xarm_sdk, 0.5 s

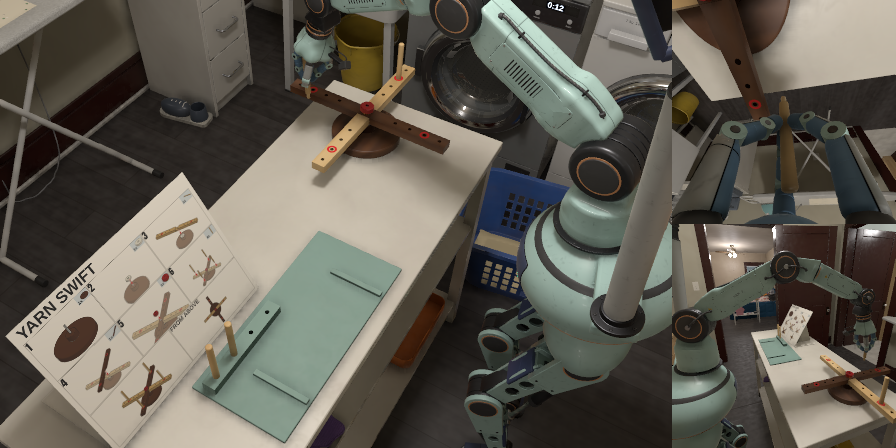R 656 -258 166, 23 -9 -97, 77 63 12, 7, tips 0 -10 146, 11 7 146, -10 6 146. Base. Camera 160 992 1182, 21 -62 -76, -95 -32 0
arm.set_servo_cartesian([656.3, -258.1, 165.9, 172.7, 12.6, 127.5])
arm.set_gripper_position(44)
arm.move_thumb(0.0, -10.3, 145.8)
arm.move_index(11.3, 6.7, 146.5)
arm.move_middle(-10.0, 5.9, 145.8)
base.move(0.0, 0.0, 0.0)

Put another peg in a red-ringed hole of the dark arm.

arm.set_servo_cartesian([666.3, -319.9, 153.8, 172.4, 13.3, 124.2])
arm.set_gripper_position(69)
arm.move_thumb(0.0, 8.9, 134.6)
arm.move_index(-13.8, -10.2, 126.5)
arm.move_middle(14.8, -5.3, 127.9)
